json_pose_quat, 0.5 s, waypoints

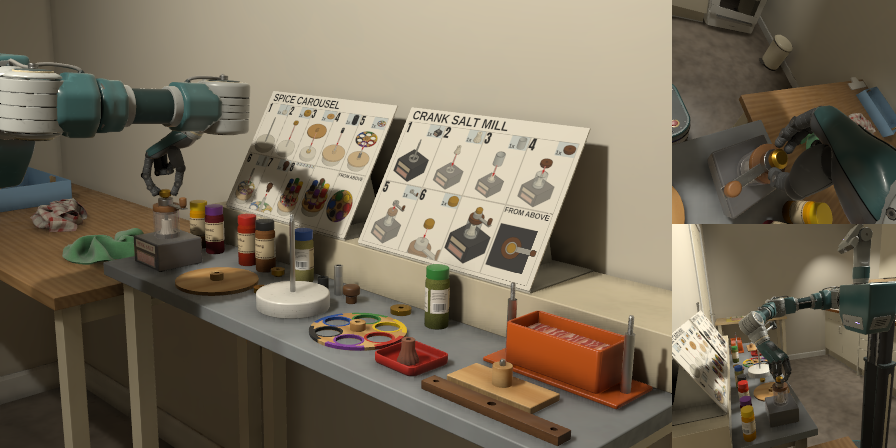R 513 117 167, 0 -1 -100, -54 84 -1, 27, tips 15 26 124, 23 68 125, 6 67 125, -10 40 66, -22 40 59. Camera -644 -1472 569, 71 66 -24, 68 -73 0
{"arm": {"position": [0.513, 0.117, 0.167], "rotation": [0.003, 0.279, -0.960, 0.004], "gripper": 0.027, "thumb": [0.015, 0.026, 0.124], "index": [0.023, 0.068, 0.125], "middle": [0.006, 0.067, 0.125], "ring": [-0.010, 0.040, 0.066], "little": [-0.022, 0.040, 0.059]}}

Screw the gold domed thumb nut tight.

{"arm": {"position": [0.511, 0.118, 0.168], "rotation": [0.006, 0.607, -0.795, 0.005], "gripper": 0.023, "thumb": [0.015, 0.024, 0.124], "index": [0.023, 0.064, 0.125], "middle": [0.006, 0.063, 0.125], "little": [-0.021, 0.039, 0.060]}}
